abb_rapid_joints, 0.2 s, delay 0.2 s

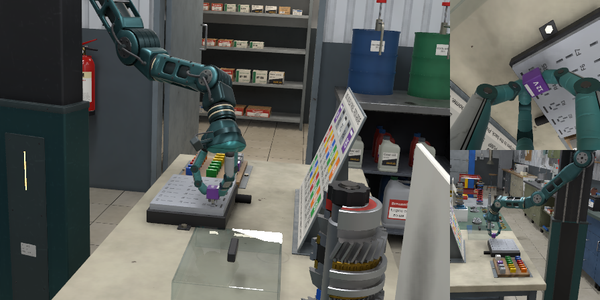R joints 111 37 48 -23 -51 -143, -146 -506 85, 0 0 -100, 75 66 0, 14, tips 0 -5 151, 30 18 152, -5 3 151. Torso joints 812. Base. Camera -1278 -896 480, 92 31 -25, 33 -94 5
MoveAbsJ [110.7,36.6,48.4,-22.9,-50.6,-143.0], vmax, fine, tool0;
g_MoveTo 14.4;
Set_thumb [0.0,-5.4,150.7];
Set_index [30.4,17.5,151.7];
Set_middle [-5.2,3.0,151.2];
Set_torso [811.6];
Set_base [0.0,0.0,0.0];

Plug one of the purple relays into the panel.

MoveAbsJ [111.1,38.0,45.4,-21.5,-49.7,-144.0], vmax, fine, tool0;
g_MoveTo 36.4;
Set_thumb [0.0,26.7,125.4];
Set_index [-14.1,-7.6,120.6];
Set_middle [32.4,-18.8,109.7];
